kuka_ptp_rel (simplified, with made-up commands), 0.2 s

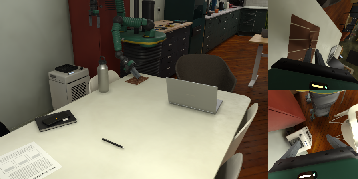R joints -6 0 -6 108 0 72 -1, 403 -201 398, 0 0 -100, 0 100 0, 110. L joints -26 74 -31 103 -33 32 55, 411 402 33, -15 77 -62, -13 61 78, 16. Torso joints 650. Base. Camera 1806 1739 739, -65 -65 -39, -71 71 0

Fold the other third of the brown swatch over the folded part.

R: PTP_REL {A1 -0.05, A2 -0.08, A3 0.05, A4 -0.37, A5 -0.03, A6 0.45, A7 0.11}
L: PTP_REL {A1 0.63, A2 -4.22, A3 2.35, A4 1.79, A5 -2.71, A6 1.33, A7 1.60}
SET_torso({t1 -2.4})
